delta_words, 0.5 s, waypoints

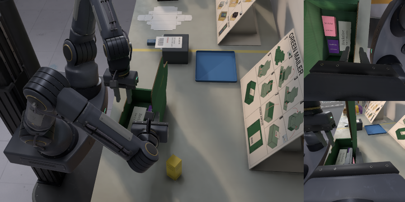R -49 894 734, 13 34 93, 99 0 -13, 8. L -161 930 847, -2 100 -8, -98 0 22, 30. Base. Camera 1039, -5 74 67, 100 6 0

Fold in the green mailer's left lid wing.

R away 1 close 2 L right 52 up 25 away 119 tipnear 31 tipleft 7 open 27 B500500500
